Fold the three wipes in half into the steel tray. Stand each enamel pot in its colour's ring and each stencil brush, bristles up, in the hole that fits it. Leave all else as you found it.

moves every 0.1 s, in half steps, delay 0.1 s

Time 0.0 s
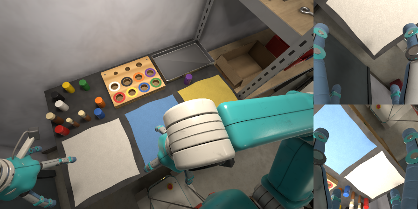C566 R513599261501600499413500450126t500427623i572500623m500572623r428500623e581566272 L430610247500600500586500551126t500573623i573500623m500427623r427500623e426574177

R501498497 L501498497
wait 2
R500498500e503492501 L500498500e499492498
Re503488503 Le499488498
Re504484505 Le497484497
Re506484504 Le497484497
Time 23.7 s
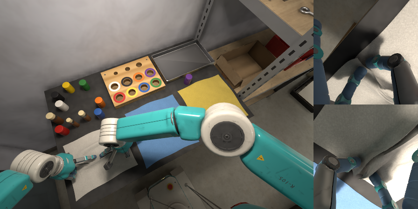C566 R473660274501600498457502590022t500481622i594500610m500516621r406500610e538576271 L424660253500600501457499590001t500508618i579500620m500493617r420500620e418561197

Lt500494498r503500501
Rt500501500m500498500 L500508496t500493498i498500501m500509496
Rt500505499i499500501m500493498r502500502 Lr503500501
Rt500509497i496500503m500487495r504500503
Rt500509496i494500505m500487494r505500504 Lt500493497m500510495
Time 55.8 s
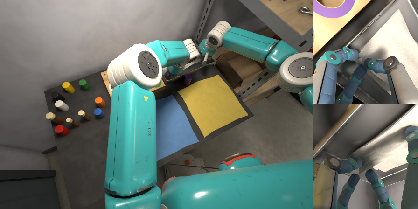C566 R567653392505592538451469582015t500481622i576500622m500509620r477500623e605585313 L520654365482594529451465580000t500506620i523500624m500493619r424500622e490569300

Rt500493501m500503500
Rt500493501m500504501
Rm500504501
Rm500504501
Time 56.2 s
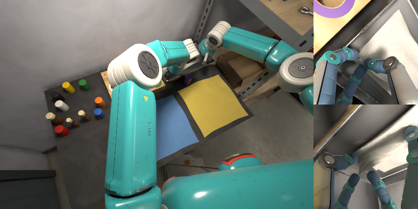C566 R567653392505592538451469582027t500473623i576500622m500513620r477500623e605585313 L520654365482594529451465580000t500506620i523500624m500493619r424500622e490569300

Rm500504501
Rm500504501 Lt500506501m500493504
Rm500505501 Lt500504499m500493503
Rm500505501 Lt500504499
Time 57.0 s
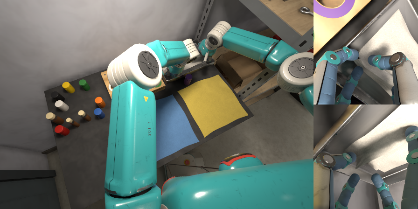C566 R567653392505592538451469582038t500472623i576500622m500524623r477500623e605585313 L520654365482594529451465580019t500517621i523500624m500484623r424500622e490569300

Rm500505500 Lt500509502
Rm500504500 Lt500509501m500498501
Rm500504500 Lt500509501m500497501
Rm500504501 Lt500507501m500496502
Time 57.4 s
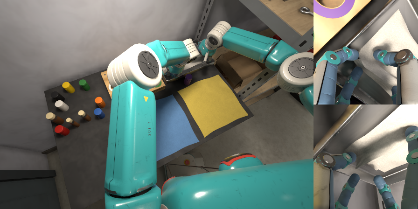C566 R567653392505592538451469582043t500472623i576500622m500529623r477500623e605585313 L520654365482594529451465580031t500528623i523500624m500484623r424500622e490569300

Rm500503500
Lt500502500
hold
Rm500501500 Lm500498500
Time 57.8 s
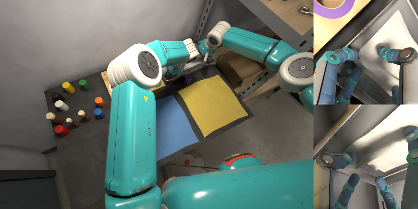C566 R567653392505592538451469582045t500472623i576500622m500531623r477500623e605585313 L520654365482594529451466580035t500531623i523500624m500483624r424500622e490569300

R502492495497500499500 L502492495
R504484492494500496500 L504486492497500499500m500499499
R505476490493500494500 L505478490m500499499
R504470488493500492500 L506472487499502498500
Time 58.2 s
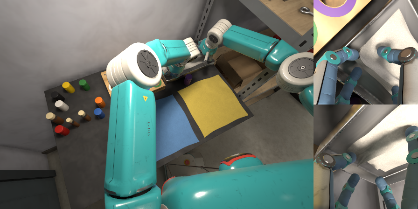C566 R568651391507594535450473583046t500472623i576500622m500531623r477500623e603584313 L521652364482594528451467581035t500531623i523500624m500482623r424500622e489567299

R504464488490500491500 L504464488499502498500m500501500
R502460489490500491500 L502460489497500499500
R498460488493500494500 L498458490497500499500
R498462488497500497500 L496458489497500499500
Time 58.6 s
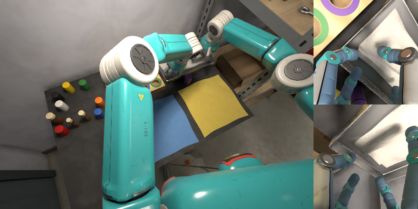C566 R568643388513595528449482584046t500472623i576500622m500531623r477500623e598583311 L521644361484595527451469581035t500531623i523500624m500483623r424500622e487562298

R496464489497500497500 L494462489497500499500
R492470490 L492466490497500499500
R490478491497500499500 L491474493
R495482493 L493482494
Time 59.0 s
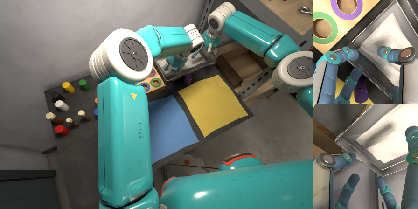C566 R566637387514595526449484584046t500472623i576500622m500531623r477500623e596581310 L519638360485596525451470582035t500531623i523500624m500483623r424500622e484557296

L497488497
hold
hold
L501498497
R499496496t500494500i516500490m500502500r470500504 L499496496t500497500i530500504m500488500r484500491
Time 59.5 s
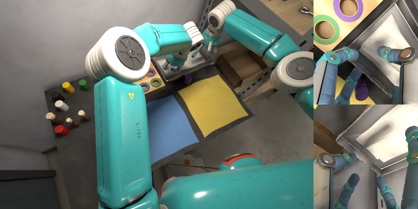C566 R566636386514596526449484584046t500472623i576500622m500531623r476500624e596580310 L519637359485596525451470582035t500531623i524500624m500483623r424500622e483557296

R493490492t500486500m500511500r434500490 L491492493499500498500t500506500i566500490m500480500
R484484485498502501500t500479500m500519500 L482486487497502499500t500514500m500473500r486500491
R471478474496504501500t500482500i510500493m500518500 L470478477495504498500t500521500i541500486m500473500r493500494
R461474465496504501500i507500495r483500490 L458472469495504498500i517500491r495500495
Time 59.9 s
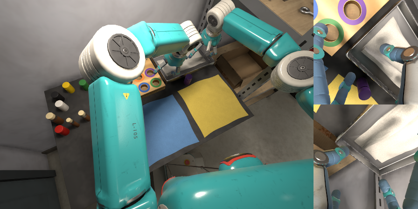C566 R562634383514596524450485585080t500453624i592500612m500546623r416500617e594579309 L515634357486596523452473583071t500543623i584500617m500459623r409500613e479554294

R458470456496504501500r491500494 L451468461494504496500i510500493r495500496e446466471
R455470448497504503500r494500496 L449468455494506496500i508500494
R456474446495504504500r495500497 L452474452494506496500
R457482443494504502500i501500499r496500497 L452480452492504496500
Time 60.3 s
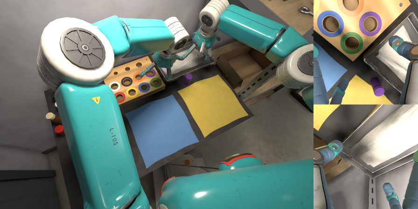C566 R553628373513597521453487587089t500449624i595500609m500551623r406500611e595571309 L505628348490597520454478586089t500552623i595500609m500449623r404500608e466547287

R459490443494504502500e499472492 L455490448492502496500
R462494439493502505500e504468494 L458494445493502498500
R467496435493502505500 L462496439495502498500
R472496430493500505500r499500499 L467496433495502498500
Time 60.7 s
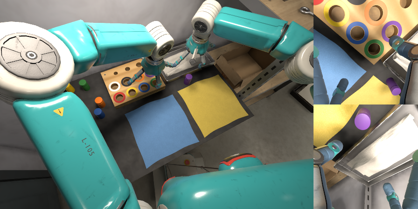C566 R544627360511598517455490589089t500449624i595500610m500551623r405500610e595565308 L495627336493599515455483588090t500552623i595500610m500448623r404500609e454544279

R473496429493500505500 L470498430492500496500
R476498426493500505500 L473496427492500496500
R480498424493500505500 L476496426495502498500
R484496423493500505500e511472496 L480498424495502498500
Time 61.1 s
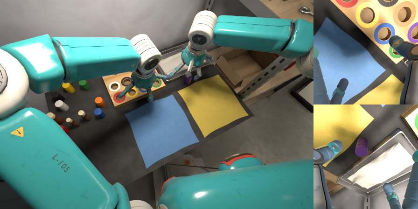C566 R538627344508599512455493589089t500449624i595500610m500551623r405500610e599559308 L489627320495599511456488589090t500552623i595500610m500448623r404500609e444543270

R487496426493502505500e509474495 L485498425493500498500e469492456
R490498427493502503500r498500498e507478495 L488498428493500498500e472492459
R492502428493500505500 L490502429492502496500e473500461
R495508429493500505500 L491506431492502496500
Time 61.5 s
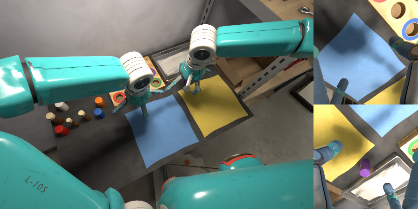C566 R535627328504600507456495590089t500449624i595500610m500551623r405500610e600554306 L486628304497600506456493590090t500552623i595500610m500448623r404500609e437542260

R499514428493500503500 L495514429493500498500
R502518431493500505500 L498518430495500498500
R506522436493500505500 L501520435495500498500
R507520444494500502500e504494499 L502520444495500498500
